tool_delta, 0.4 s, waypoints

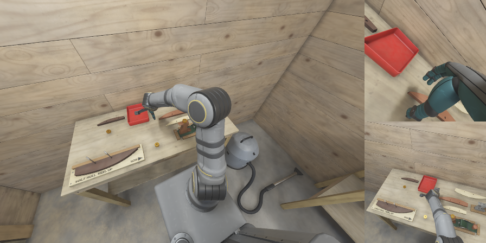R -174 545 509, 2 100 1, -24 0 97, 61, tips 13 3 105, 18 76 106, 4 76 105. Base. Camera 1554, 0 77 63, 100 0 0

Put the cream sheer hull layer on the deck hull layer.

R500500500500500500501t500500500i500500500m500499500 B492406463
